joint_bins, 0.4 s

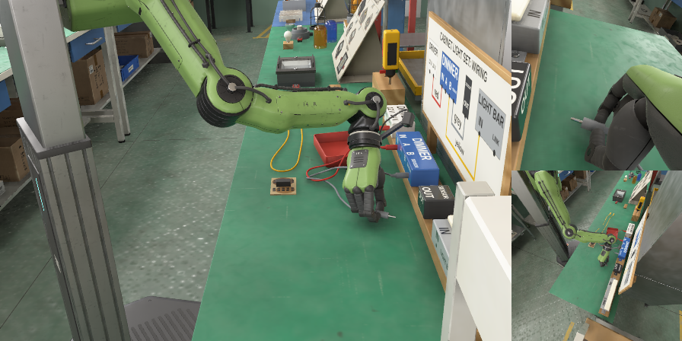R joints 9 36 70 -102 141, 354 -556 7, 12 -24 -96, -86 -51 2, 0, tips 17 36 105, 19 56 107, 6 44 67, -10 41 59. Torso joints 792. Base. Camera -285 -1252 553, 44 80 -42, 86 -50 -6

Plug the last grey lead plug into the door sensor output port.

90 147 183 134 106 1 128 128 128 128 128 128 128 128 125 128 128 127 128 128 128 128
